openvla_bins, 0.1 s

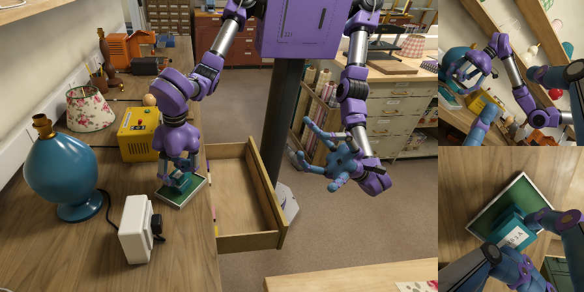R -118 82 732, -2 80 60, 87 31 -39, 0, tips 0 34 114, 38 0 180, 0 -8 139, -37 0 179. L 274 1 704, -85 -42 -32, 52 -62 -59, 64, tips 0 42 178, 146 0 158, 0 -42 179, -146 0 158. Camera 736, 3 -80 -60

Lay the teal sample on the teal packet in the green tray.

128 131 131 128 128 128 0 128 128 128 128 128 128 128 128 128 128 128 128 128 128 128 128 128 128 85 128 128 128 128 128 128 128 128 128 128 128 128
